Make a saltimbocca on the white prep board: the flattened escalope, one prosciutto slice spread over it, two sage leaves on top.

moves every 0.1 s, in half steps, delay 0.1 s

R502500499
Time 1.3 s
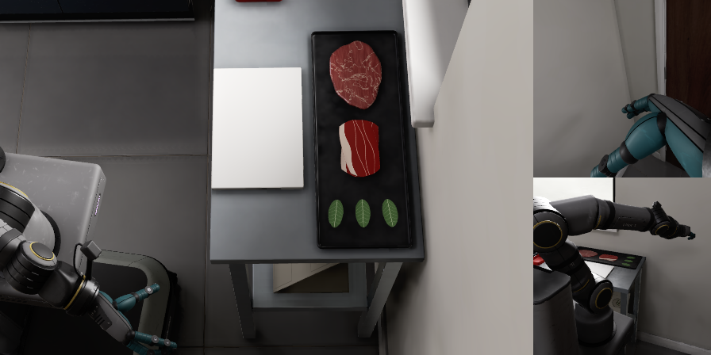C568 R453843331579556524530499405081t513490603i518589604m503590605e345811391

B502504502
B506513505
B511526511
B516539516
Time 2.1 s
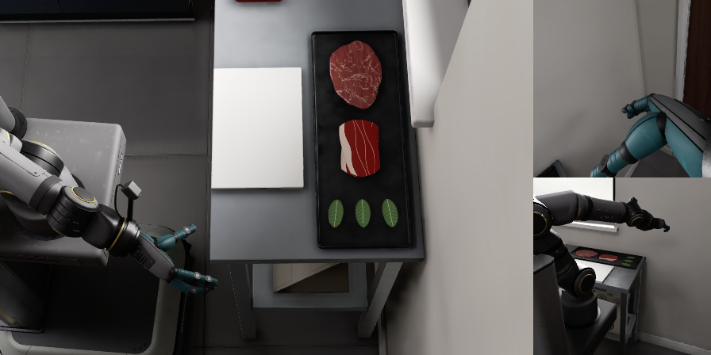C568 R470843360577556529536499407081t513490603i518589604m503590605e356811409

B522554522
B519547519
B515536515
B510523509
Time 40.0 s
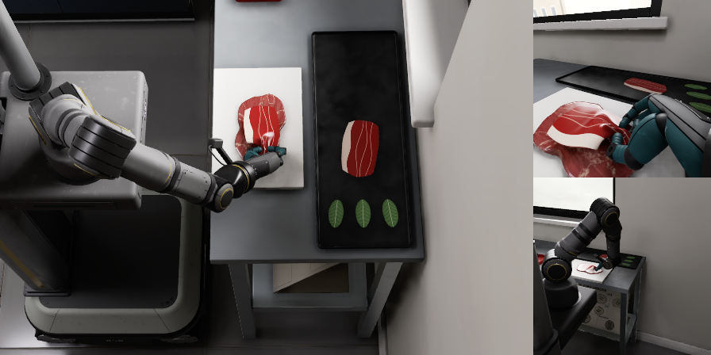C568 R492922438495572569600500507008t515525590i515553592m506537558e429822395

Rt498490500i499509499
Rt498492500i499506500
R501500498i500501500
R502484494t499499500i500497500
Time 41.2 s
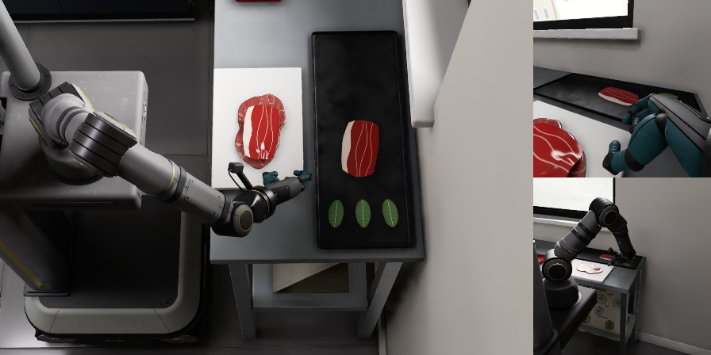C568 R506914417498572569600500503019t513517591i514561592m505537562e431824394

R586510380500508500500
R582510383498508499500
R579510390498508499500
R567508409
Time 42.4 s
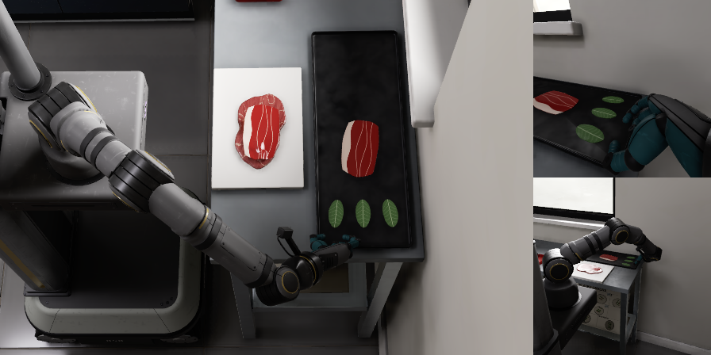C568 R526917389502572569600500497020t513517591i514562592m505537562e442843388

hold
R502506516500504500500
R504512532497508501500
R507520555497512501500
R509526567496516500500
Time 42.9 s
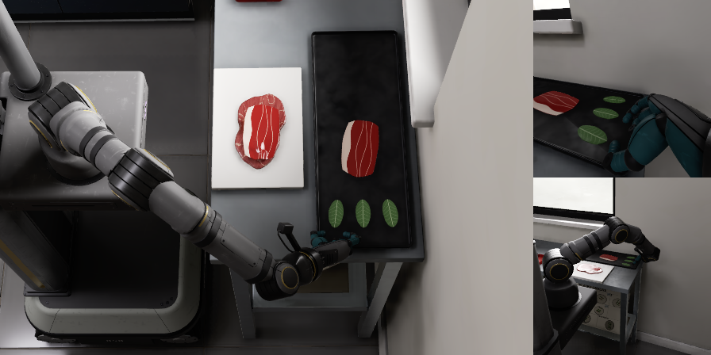C568 R527918392504573569600500494020t513517591i514562592m505537562e442842389

R508530562496516500500
R506532548496512500500
R505532528
R503528514
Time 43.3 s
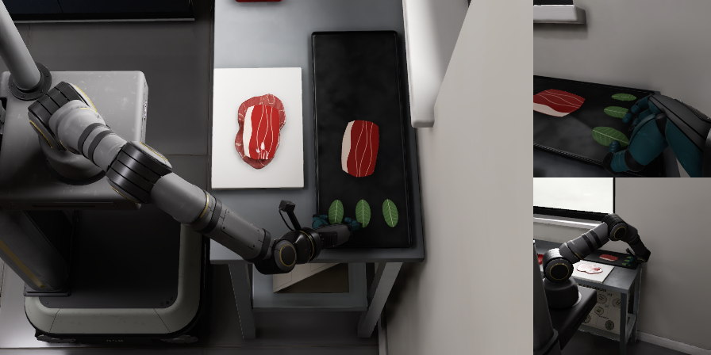C568 R528923401509574567599500486020t513517591i514562592m505537562e442839390

R502520505
hold
Rt499503500i500497500
R500510504t498505500i500495500
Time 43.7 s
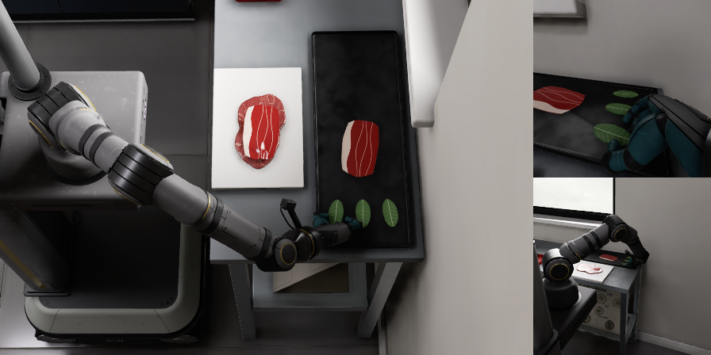C568 R529925401509574566599500486020t516517590i514562592m505537562e443840390

Rt498505500i500495500
Ri501495500
Rt498504500i501495500
Ri501495500
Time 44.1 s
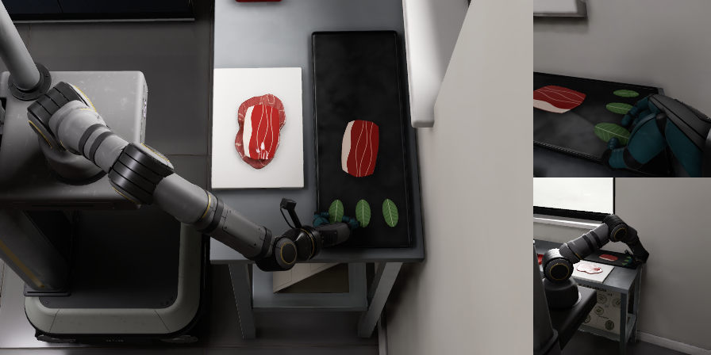C568 R528925402509574566599501486014t517519591i514556592m505537562e443840390

Rt497504500i500495500
Rt497505500i500495500
Ri500495500
Rt498505499i501495500
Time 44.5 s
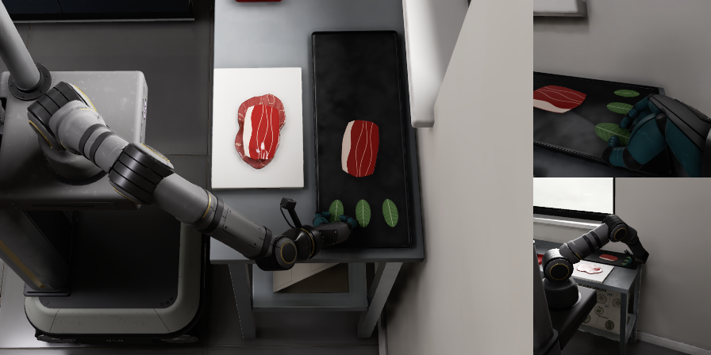C568 R528925402509574566599501486009t517522591i515550592m505537562e443840390

Rt498504500i501495500
Rt499503500i501495500
Rt499503500i500495500
Rt499504500i501495499
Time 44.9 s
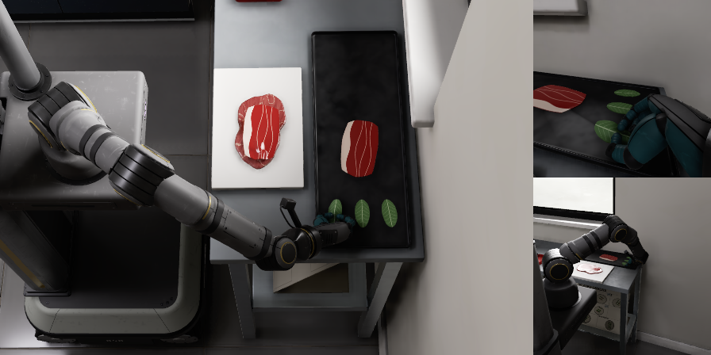C568 R528926402509574566599500486001t516527591i516544592m505537562e443840390

Rt499505500i501495499
Rt499505500
Rt499502499i500498498
Rt499506497i500494496m500500499
Rt499510495i501491493m500500497
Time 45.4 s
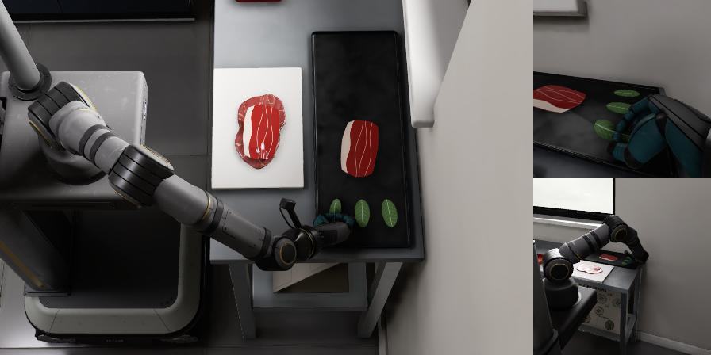C568 R528926402509574566599500486000t516529591i517542592m505537562e443840390

Rt500511495i501490493
R501500498m500500497
R501488498m500500497
R498474499
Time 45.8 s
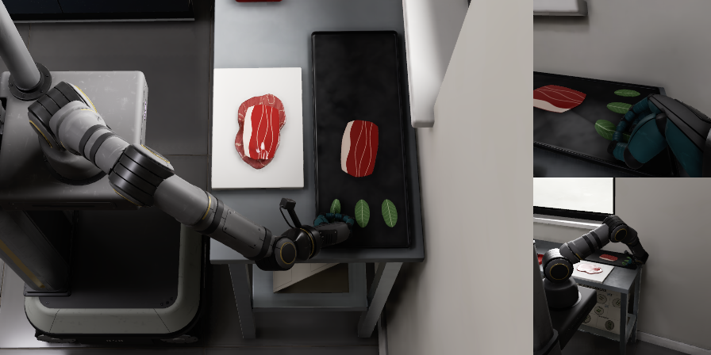C568 R528926402509574566599500486000t516530591i517541591m505537559e443840390

R492456503m500500497
R483446508
R480448511m500500498
R480456511m500500498
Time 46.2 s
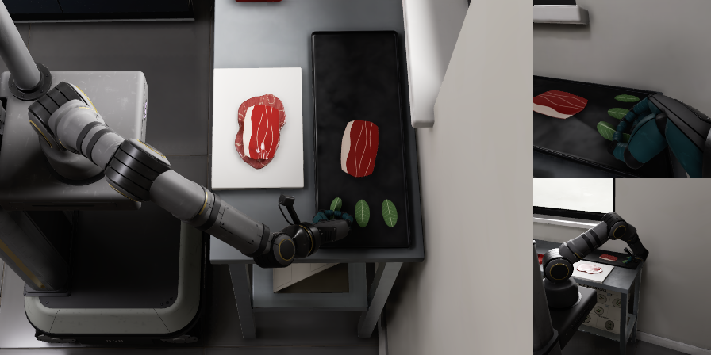C568 R528921403510574566599500486000t516530591i516541591m505537556e441836391

R486472507m500500498
hold
Rm500501498
Rm500501499
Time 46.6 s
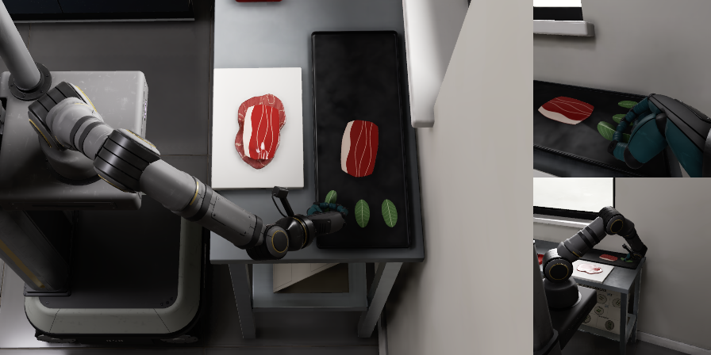C568 R525915404510574566599500486000t516530591i516541591m505537554e438831393

hold
hold
R490498513
R479496530
R461494557502498501500
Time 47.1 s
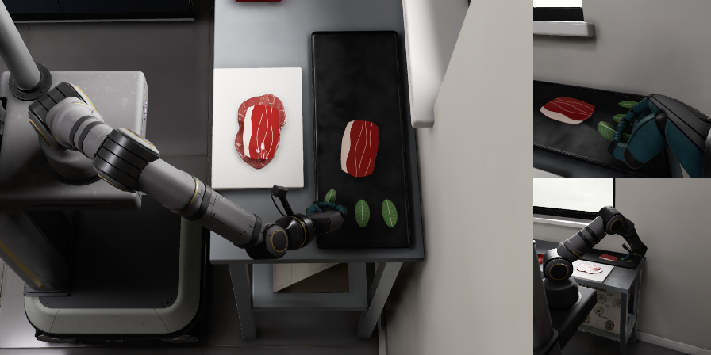C568 R524915405509574566599500486000t516530591i516541591m505538553e438831393

R447492578502496501500
R433488596503494499500
R427486606503492499500
R423488611503492499500
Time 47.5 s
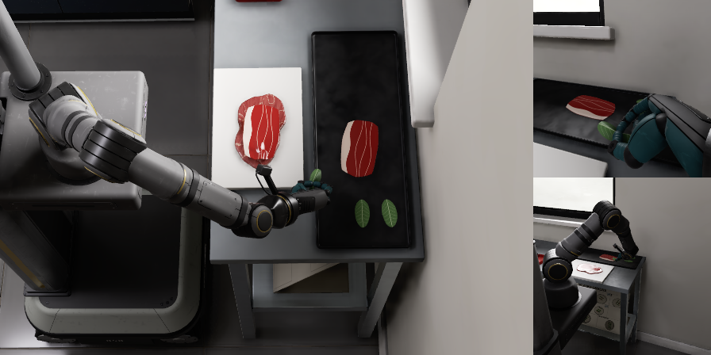C568 R514913419508574567599500488000t516530591i516541591m505538553e431823395

R423488611502492501500
R422488612504492502500
R423490609
R432500599504494502500
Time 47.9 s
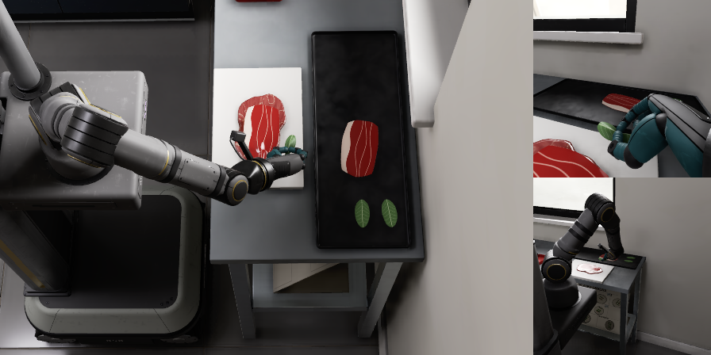C568 R504911435506573568600500491000t516530591i516541591m505538553e427819398

R442512584502494501500
R459526561
R473538538
R485544520
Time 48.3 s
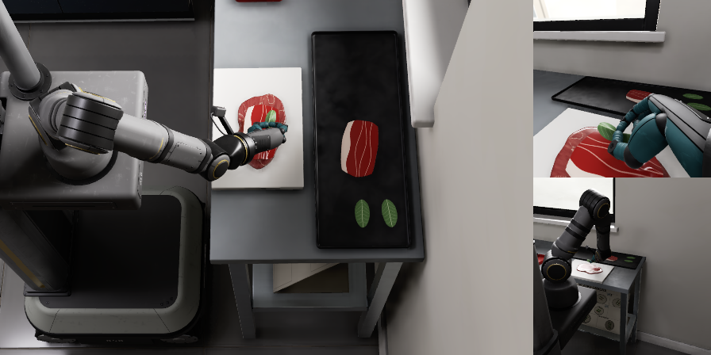C568 R494913448504572569600500494000t516530591i516541591m505538553e425815402

R493544510
R498530504
hold
hold
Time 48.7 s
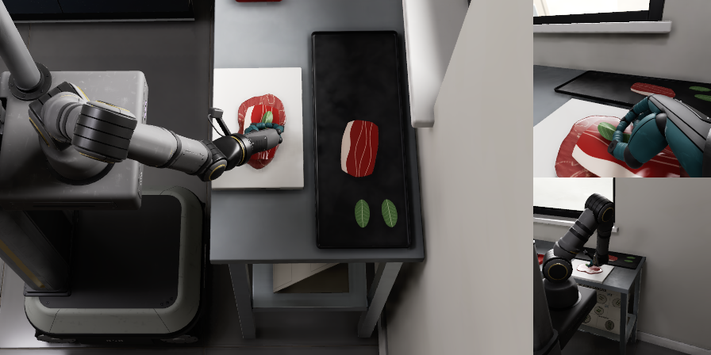C568 R493920450504572569600500495000t516530591i516541591m505538553e431820400

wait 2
Rt500508496i502493495m500500501
Rt499501498i500503498m500499504
Rt498493501i498514500m500499507
Rt498490500i498517500m500499507
Rt499490501i498515501m500500505
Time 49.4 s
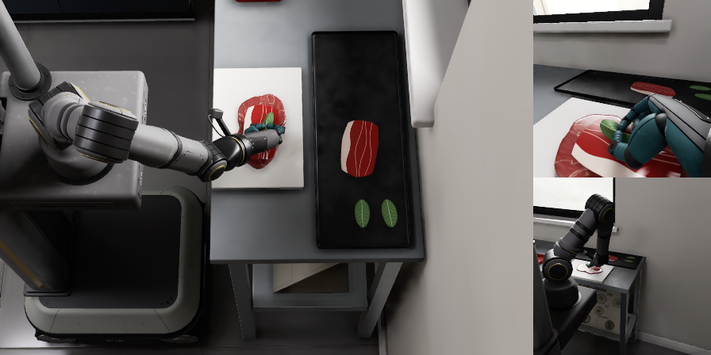C568 R493920450504572569600500494000t515529590i516545590m506537556e431820400

Ri499507500m500499503
Rt500498500m500500502
hold
R502492496
R501476492
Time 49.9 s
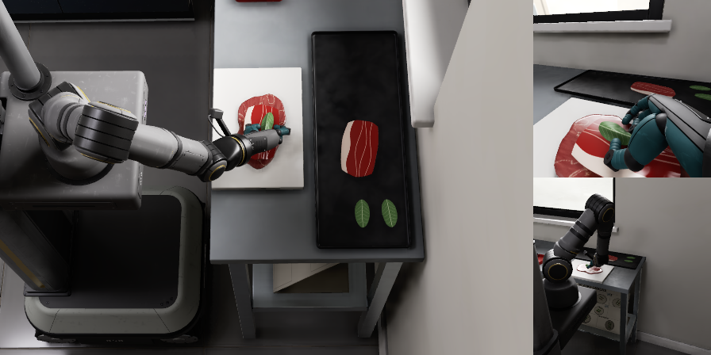C568 R493920450504572569600500494015t514520591i514559591m505536562e431820400

R512464477t500497500i500503500
R527460457
R549468432500498500500
R568482412
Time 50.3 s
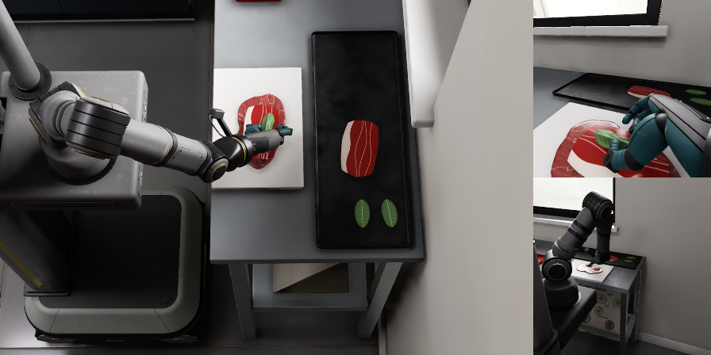C568 R495915446504572569600500495019t514518591i514561591m505537562e427817400

R580496399
R584506394
R587508393
R587510393500500500500
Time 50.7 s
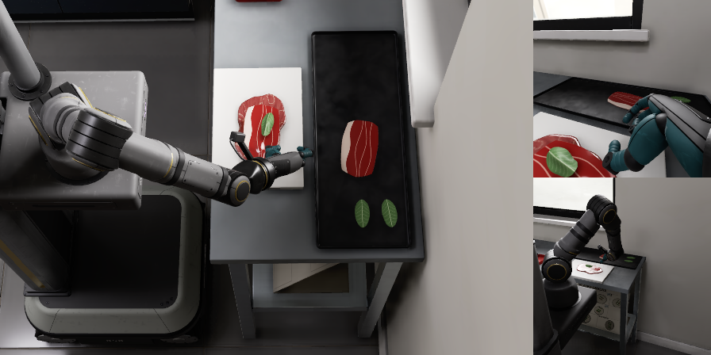C568 R506913433503572569600500495019t514517591i514562591m505537562e429821397

R587510393
R587510393500500500500
R586508395
R586508395
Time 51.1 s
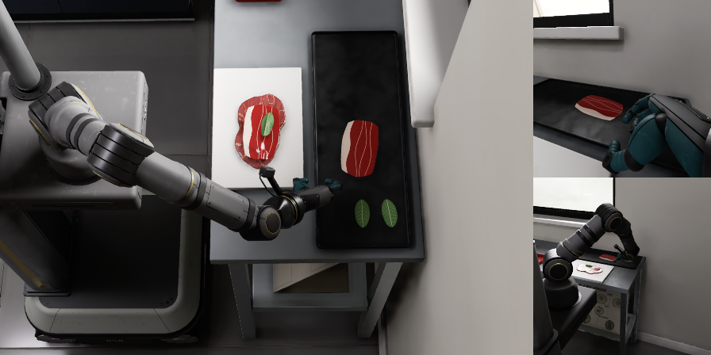C568 R520915416503572570600500496019t514517591i514562591m505537562e437829394

R583508396498500499500
R581508402
R569506414
R556504435
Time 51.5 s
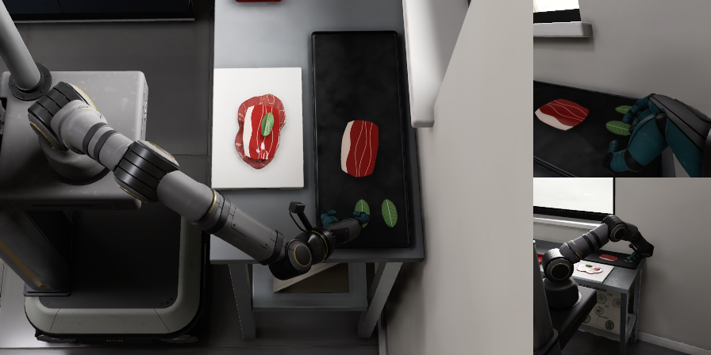C568 R533916399502572570600500497019t514517591i514562591m505537562e446843392

R536502457
R521500476
hold
hold
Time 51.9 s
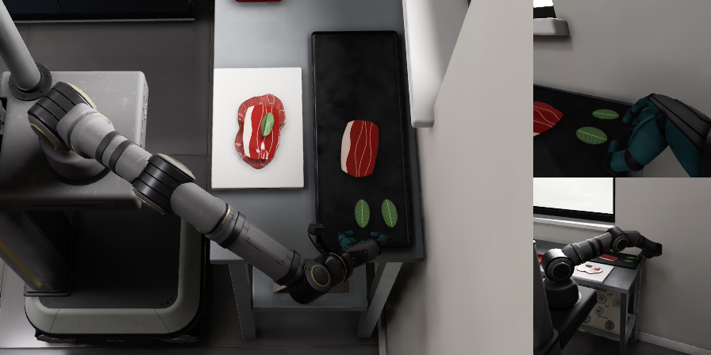C568 R540917390502572569600500497019t514517591i514562591m505537562e450855391

R500500500500500500500
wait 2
R502506516500498500500
R504512532498498499500
R505522554496496500500
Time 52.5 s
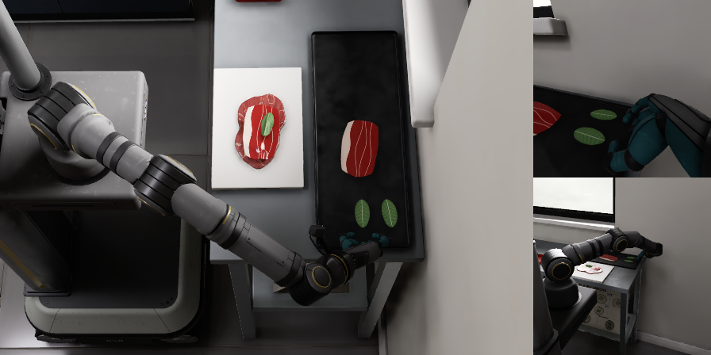C568 R541917391502572569600500497019t514517591i514562591m505537562e451855392

R506526563494496499500
R505530559
R505530545
R502532527
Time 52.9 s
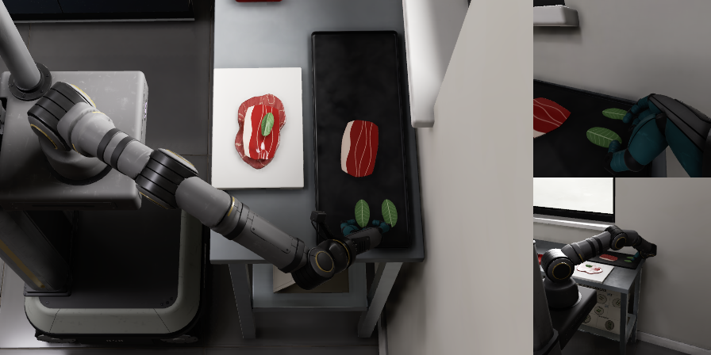C568 R542922400501574567600500499019t514517591i514562591m505537562e452853394

R501528513
R500520504
hold
R500504500
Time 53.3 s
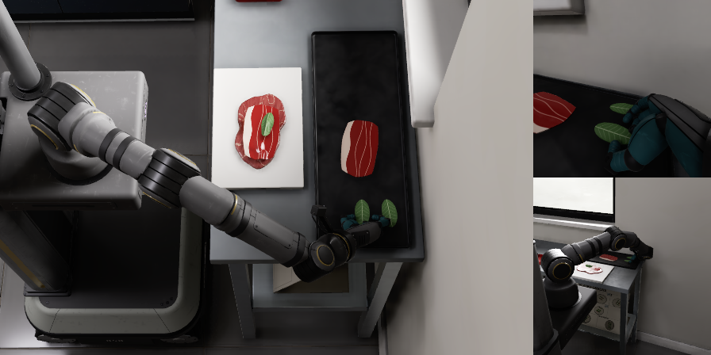C568 R542926402501574567600500499019t514517591i514562591m505537562e452855394

Rt500503500i500498500
Rt500505500i500495500
hold
Ri500496501
Ri500496501
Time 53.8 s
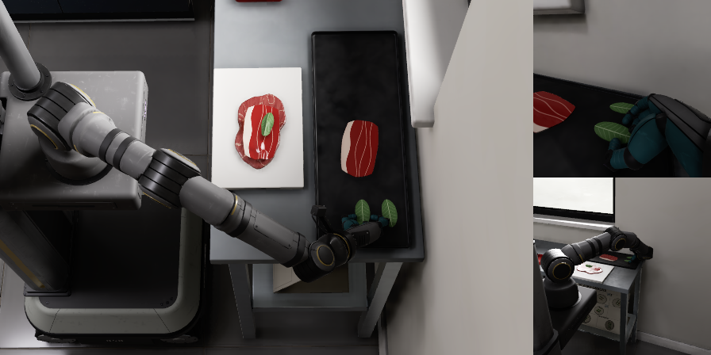C568 R542926402501574567600500499014t515520590i514558591m505537562e452855394

Rt499502500i500496501
Rt499502500i500495500
Rt500503500i501495500
Rt500503500i501495500
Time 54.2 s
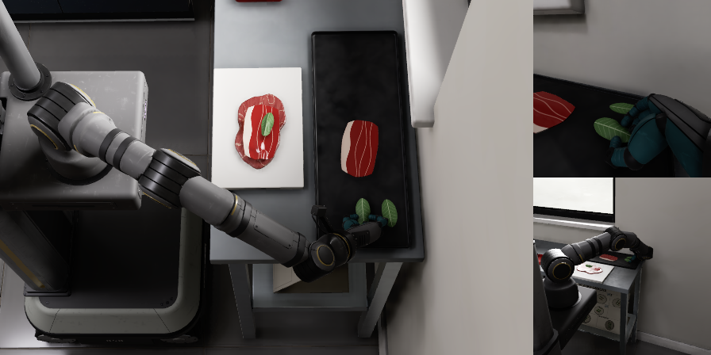C568 R542926402501574567600500499010t515523590i515554592m506537562e452855394

Rt500504500i501495500
Ri500495500
Rt499503500i500495500
Rt499503500i500495500
